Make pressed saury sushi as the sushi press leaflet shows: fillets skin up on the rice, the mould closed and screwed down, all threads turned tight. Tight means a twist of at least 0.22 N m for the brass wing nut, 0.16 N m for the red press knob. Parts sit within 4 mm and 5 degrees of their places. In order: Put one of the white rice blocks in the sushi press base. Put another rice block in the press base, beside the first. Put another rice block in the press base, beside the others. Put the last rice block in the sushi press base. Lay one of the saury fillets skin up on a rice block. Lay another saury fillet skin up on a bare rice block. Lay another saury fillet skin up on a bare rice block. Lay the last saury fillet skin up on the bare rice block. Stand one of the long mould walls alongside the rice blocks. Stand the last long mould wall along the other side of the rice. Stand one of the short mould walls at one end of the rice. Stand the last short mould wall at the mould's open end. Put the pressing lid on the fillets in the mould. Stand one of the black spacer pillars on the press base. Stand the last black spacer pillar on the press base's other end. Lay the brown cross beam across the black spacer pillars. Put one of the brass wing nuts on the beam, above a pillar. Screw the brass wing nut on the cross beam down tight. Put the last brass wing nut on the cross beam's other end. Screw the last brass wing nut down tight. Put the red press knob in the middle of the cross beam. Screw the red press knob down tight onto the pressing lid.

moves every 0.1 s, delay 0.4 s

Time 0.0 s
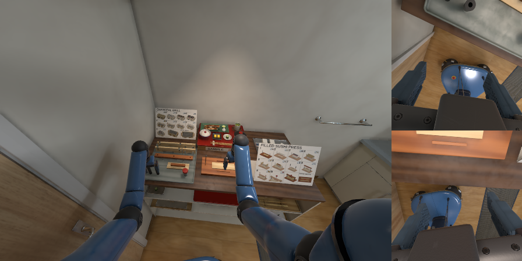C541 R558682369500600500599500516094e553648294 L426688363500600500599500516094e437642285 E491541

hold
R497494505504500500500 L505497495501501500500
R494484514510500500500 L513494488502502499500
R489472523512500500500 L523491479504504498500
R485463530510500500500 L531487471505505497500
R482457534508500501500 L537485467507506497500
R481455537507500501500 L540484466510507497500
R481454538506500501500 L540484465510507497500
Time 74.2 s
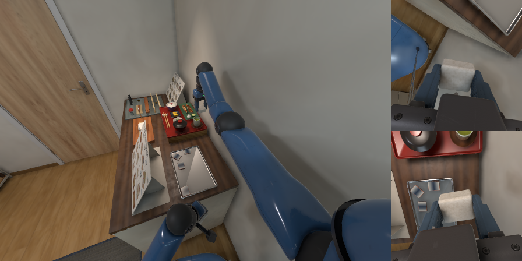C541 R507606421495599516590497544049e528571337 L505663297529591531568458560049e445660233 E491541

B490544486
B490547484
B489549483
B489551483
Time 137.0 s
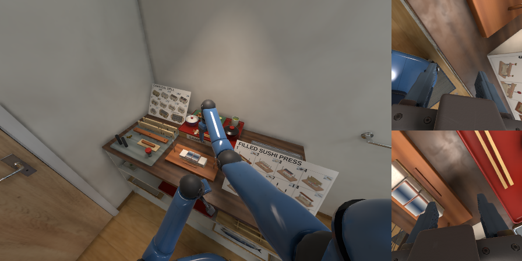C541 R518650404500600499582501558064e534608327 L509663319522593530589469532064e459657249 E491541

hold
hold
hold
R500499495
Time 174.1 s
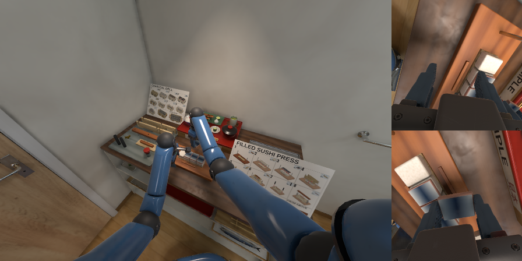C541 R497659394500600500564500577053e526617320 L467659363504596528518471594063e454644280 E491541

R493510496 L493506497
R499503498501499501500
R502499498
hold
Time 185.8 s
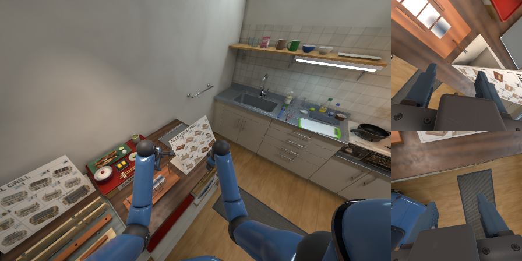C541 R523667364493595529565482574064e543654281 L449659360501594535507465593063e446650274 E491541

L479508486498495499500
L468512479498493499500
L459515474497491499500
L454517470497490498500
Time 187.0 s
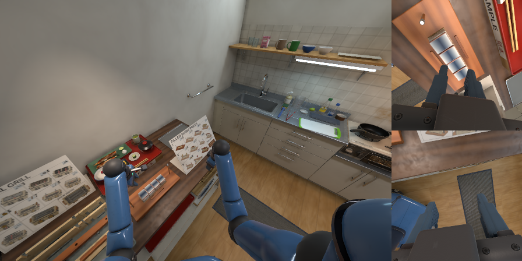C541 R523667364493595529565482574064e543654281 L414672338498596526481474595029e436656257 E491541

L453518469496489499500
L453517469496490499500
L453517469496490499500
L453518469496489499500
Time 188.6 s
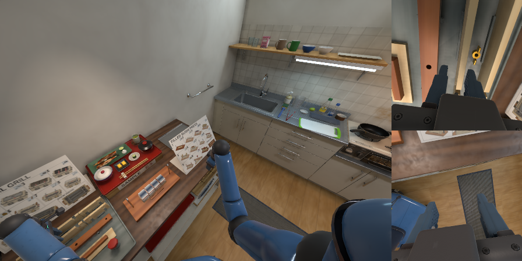C541 R523667364493595529565482574064e543654281 L332704282500600502425498567029e405649249 E491541

hold
hold
hold
L500500501
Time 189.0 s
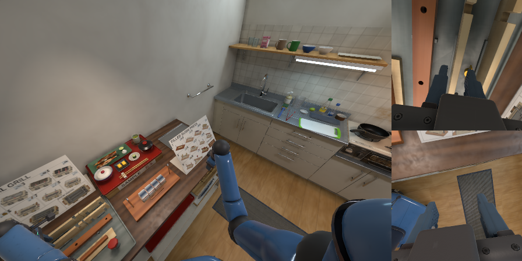C541 R523667364493595529565482574064e543654281 L325707278500600501422500563029e400647249 E491541

L500500502
hold
hold
hold
L501507500499500500500
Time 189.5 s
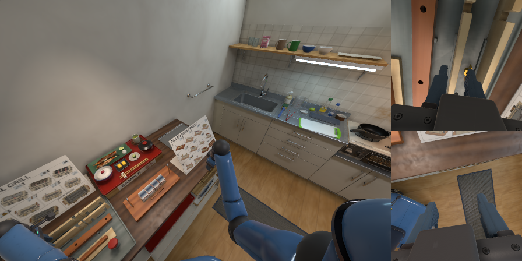C541 R523667364493595529565482574064e543654281 L325707278500600500423500563029e400647249 E491541

L502514500
L502515500
L501512499
L500507499
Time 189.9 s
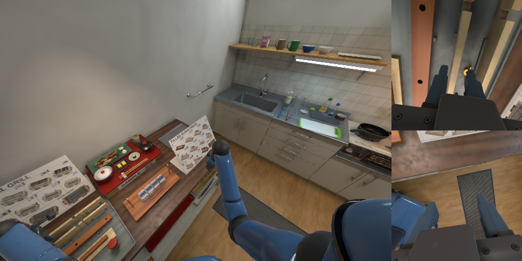C541 R523667364493595529565482574064e543654281 L325707279500600500423500563029e400646249 E491541

L500502500
hold
L501499500500500500470
hold
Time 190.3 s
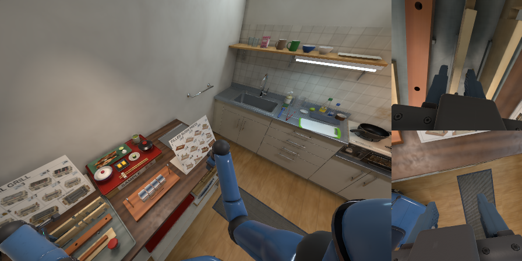C541 R523667364493595529565482574064e543654281 L326713279500600499423500563029e400646250 E491541

hold
hold
hold
hold
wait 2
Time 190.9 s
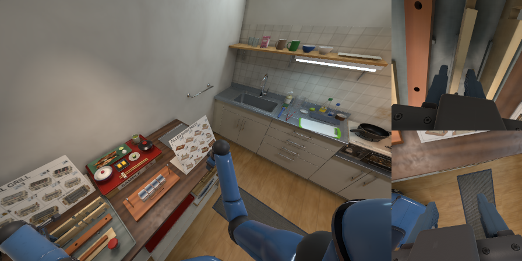C541 R523667364493595529565482574064e543654281 L326713279500600500423500563022e400647250 E491541

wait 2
L499487500
L500471500
L501457500
L506449499
L519451498501500503500
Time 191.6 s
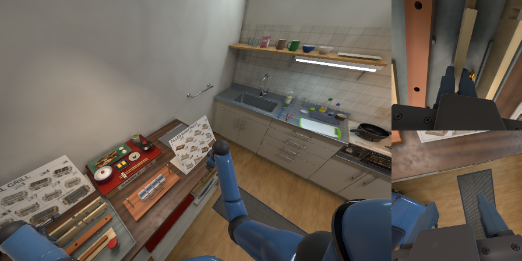C541 R523667364493595529565482574064e543654281 L326713279500600499423500563011e400647250 E491541

L534461496503500506500
L548477495503500506500
L558492494502500504500
L562500494502500503500
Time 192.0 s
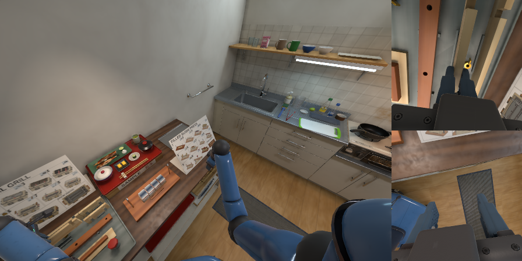C541 R523667364493595529565482574064e543654281 L327696279499600500423500563011e401647249 E491541

L562502496502500503500
L561502503502500501500
L561503510502500499500
L559503519502500498500
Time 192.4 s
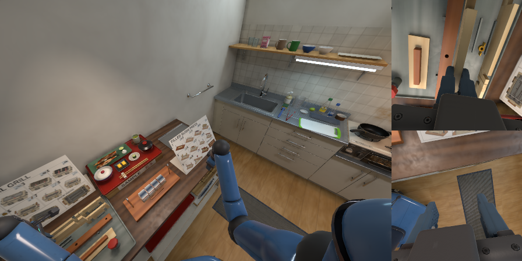C541 R523667364493595529565482574064e543654281 L346685277491599504423490563011e419656244 E491541

L556503528502501498500
L552503536502501497500
L547503542503500497500
L542503547502500496500
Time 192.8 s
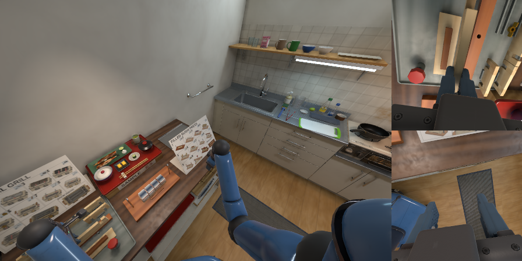C541 R523667364493595529565482574064e543654281 L373685278488599507423486563011e441660234 E491541

L539502550501501496500
L538502551500501496500
L538502552501500497500
L538502551500500497500
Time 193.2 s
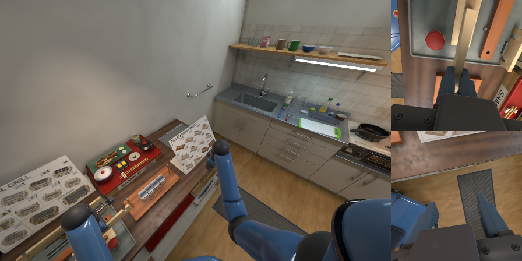C541 R523667364493595529565482574064e543654281 L395686293490599510423487563011e446660229 E491541

L539502550498500497500
L539503550496500497500
L537505549496500498500
L531517542496500498500
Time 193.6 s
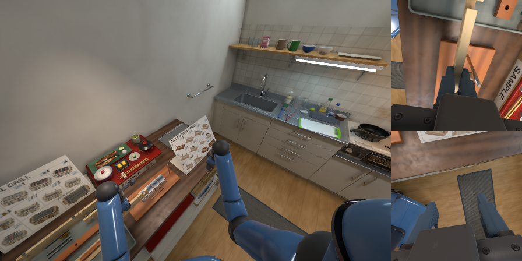C541 R523667364493595529565482574064e543654281 L412687315495599510423490563011e441660240 E491541

L524530532496500498500
L515533518497500499500
L506529506
L501518500500500500500
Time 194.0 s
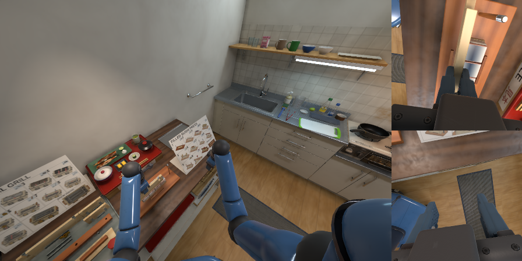C541 R523667364493595529565482574064e543654281 L429689337499600504423496564011e440656259 E491541

L500506499
hold
hold
hold
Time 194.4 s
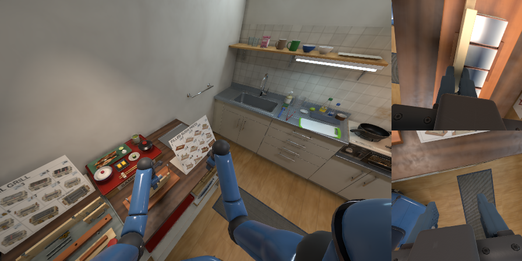C541 R523667364493595529565482574064e543654281 L435702345500600499423500564011e442653266 E491541

L500500500500501500500
L499501499
L499502499
L499504499
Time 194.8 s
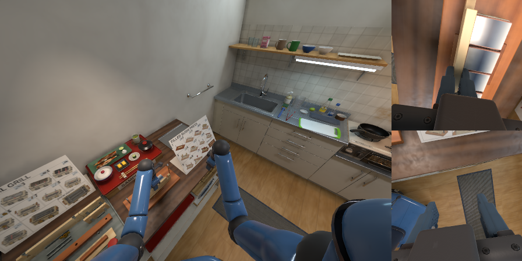C541 R523667364493595529565482574064e543654281 L435704345500600499423500564011e442653267 E491541

L500505500
L500505500
L500505500
L500505500
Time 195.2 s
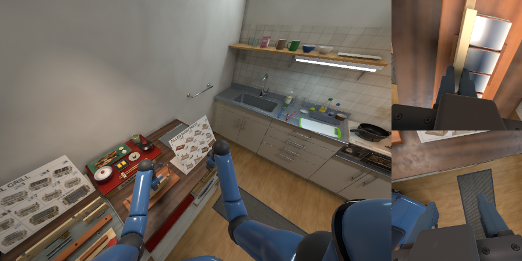C541 R523667364493595529565482574064e543654281 L435704345500600499423500564011e442653266 E491541

hold
L500499500
hold
hold
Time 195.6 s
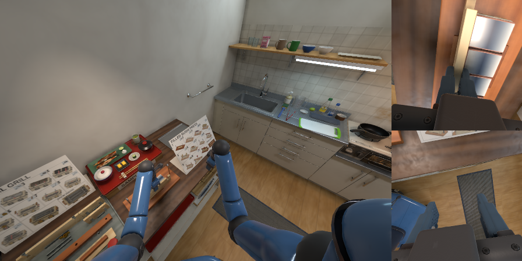C541 R523667364493595529565482574064e543654281 L435707345500600499423500564011e442653266 E491541

hold
hold
hold
L501500499500500500513
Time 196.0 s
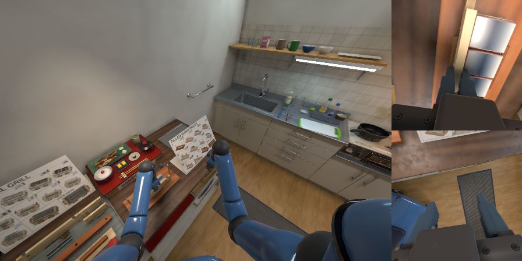C541 R523667364493595529565482574064e543654281 L435707345500600499423500564011e442653266 E491541

hold
hold
hold
hold
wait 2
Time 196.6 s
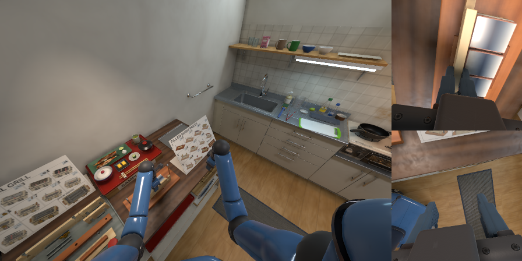C541 R523667364493595529565482574064e543654281 L435707345500600499423500564011e442653266 E491541

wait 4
L499499499
hold
hold
hold
E506502
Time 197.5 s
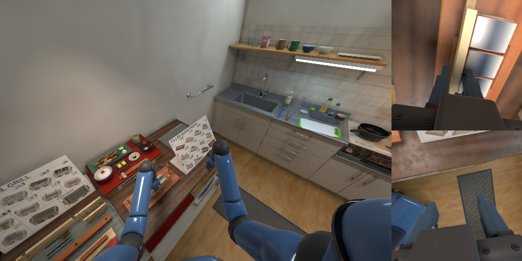C541 R523667364493595529565482574064e543654281 L435707345500600499423500564024e442653266 E491541

E527511
E558524
E588536
E603541
E597539
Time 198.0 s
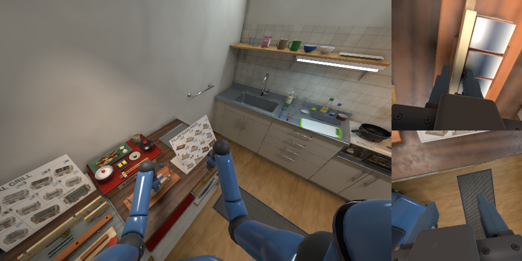C541 R525667364494595529566482573064e544654281 L437707346500600499424500565024e442653267 E492541

E572529
hold
hold
hold
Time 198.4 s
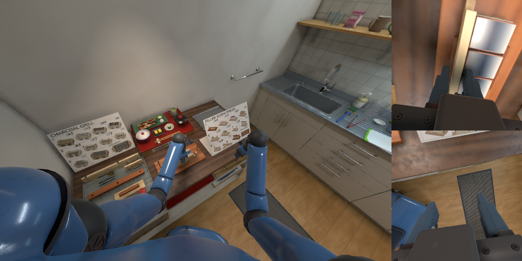C549 R572664347505595530588482545064e560650263 L483704362500600499453500588024e460650286 E513550

hold
hold
hold
hold
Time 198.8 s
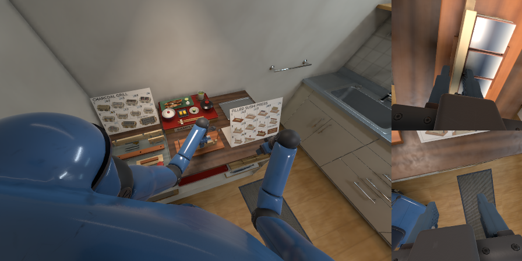C554 R593662332510595528595482527064e565649252 L509702364500600499470500595024e471649294 E524554

L499487500
L495476502500500500506
L479478510
L462486519
L452494524
L447501525
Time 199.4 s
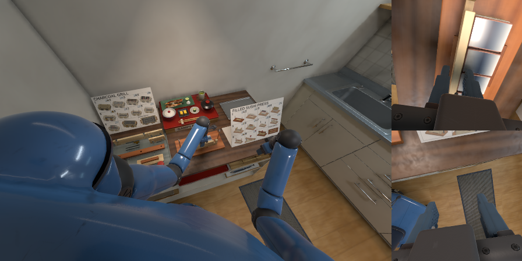C554 R593662332510595528595482527064e565649252 L509699364500600500471500596024e471649294 E524554

L445504524
L444504523
L444503519
L443503515
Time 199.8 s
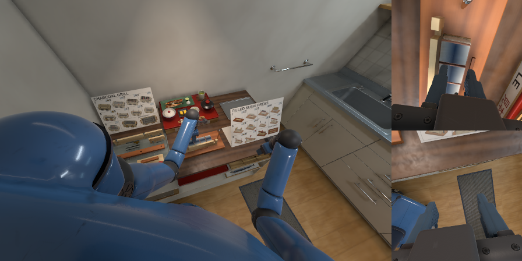C554 R593662332510595528595482527064e565649252 L491694373500600499471501596030e467648297 E524554

L442504510
L441504506
L440504503
L440503501
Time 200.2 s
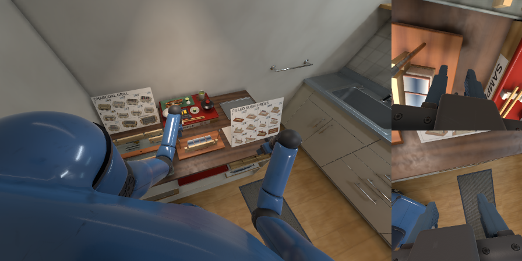C554 R593662332510595528595482527064e565649252 L466695382500600499471501596030e460646303 E524554

L441504499500499500500
L441504498
L441503498
L441503498
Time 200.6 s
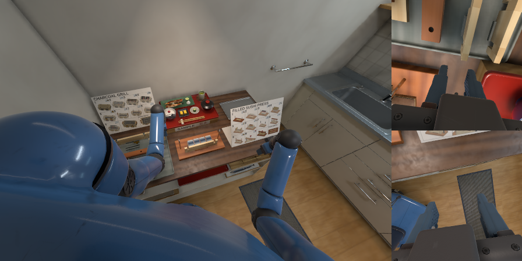C554 R593662332510595528595482527064e565649252 L440698384500600499471501596030e451645305 E524554

L440504499
L441504498
L443503498
L448503498
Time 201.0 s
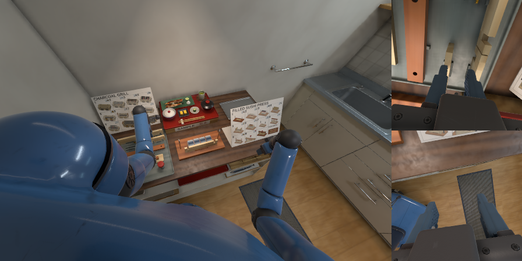C554 R593662332510595528595482527064e565649252 L413699383501600499470501595030e441643308 E524554

L458502498
L471501499
L485500499
hold
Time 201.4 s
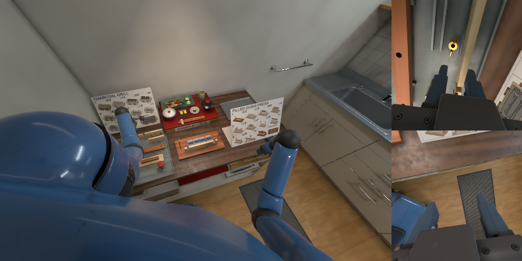C554 R593662332510595528595482527064e565649252 L387701383501600499470501595030e428636313 E524554

hold
hold
hold
hold
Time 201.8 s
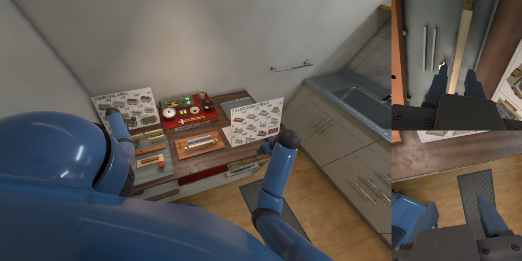C554 R593662332510595528595482527064e565649252 L377702382500600499470501595030e420629317 E524554

L500507500
L499514500501499500500
L499515500
L500512500
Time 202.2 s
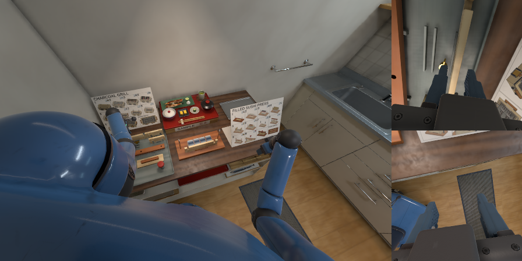C554 R593662332510595528595482527064e565649252 L377702382500600499470501595030e420630317 E524554

L500507500
hold
hold
L500500499500500500470
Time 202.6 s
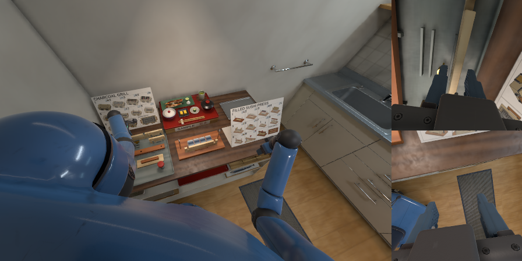C554 R593662332510595528595482527064e565649252 L376707382500600500469500595030e419629317 E524554

hold
hold
hold
hold
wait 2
